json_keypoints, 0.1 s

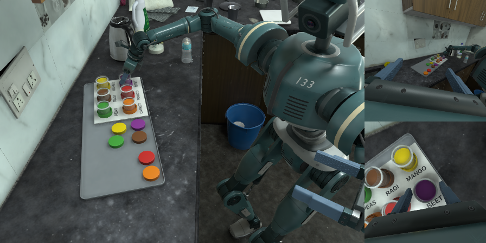R 456 -621 914, 38 -26 -89, -55 -83 0, 69. L 346 316 1240, 47 -88 -7, -88 -45 -16, 110. Base. Camera 682 512 1652, -30 -68 -67, -91 42 -1
{"right": {"points": [409.6, -590.1, 1020.9, 480.2, -583.8, 914.4, 431.1, -658.0, 914.6]}, "left": {"points": [289.9, 422.0, 1248.2, 288.9, 286.9, 1229.2, 402.9, 345.5, 1250.5]}, "base": [0.0, 0.0, 0.000]}

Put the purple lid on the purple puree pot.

{"right": {"points": [404.5, -584.8, 1035.9, 475.3, -580.9, 929.4, 423.7, -653.4, 929.6]}, "left": {"points": [289.9, 422.0, 1248.3, 288.9, 286.9, 1229.3, 402.9, 345.5, 1250.6]}, "base": [-0.1, 0.0, 0.000]}
